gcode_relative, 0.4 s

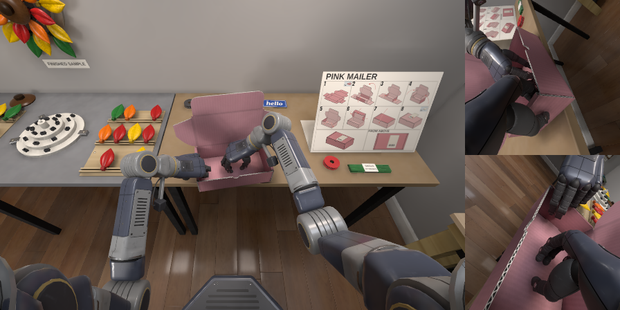R 522 -13 817, 7 2 -100, -12 99 1, 26, tips 15 27 123, 24 67 124, 6 69 126, -10 40 65, -22 40 58. L 476 128 843, 42 8 -90, -18 98 0, 4, tips 15 -45 122, 22 -64 124, 6 -64 123, -10 -42 56, -22 -41 51. Base. Head 0 52. Camera 104 2 1432, 62 0 -79, 0 -100 0

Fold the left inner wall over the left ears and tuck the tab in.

T1 G91 G1 X-0.7 Y0.0 Z0.5 A0.0 B0.0 C0.0 S29.1
T2 G91 G1 X-0.8 Y1.3 Z-14.2 A0.0 B0.0 C0.0 S0.5
T2 M100 (thumb) -1.0 7.1 5.0
T2 M100 (index) 0.4 -2.9 0.7
T2 M100 (middle) 0.6 -3.4 1.4
T2 M100 (ring) -0.1 -1.1 -1.0
